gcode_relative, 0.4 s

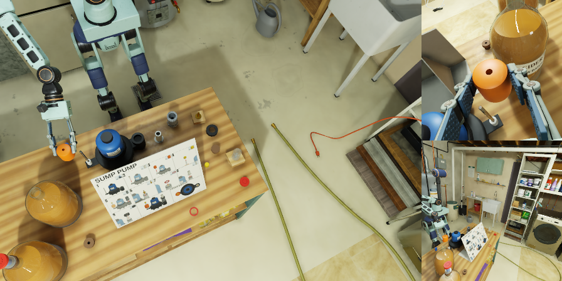R 618 -339 242, 80 -22 -56, -27 -96 0, 54. Base. Camera 1235 -111 1388, -33 24 -91, 44 90 8

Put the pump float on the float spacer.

G91 G1 X-8.2 Y38.2 Z-7.4 A0.0 B0.0 C0.0 S44.9
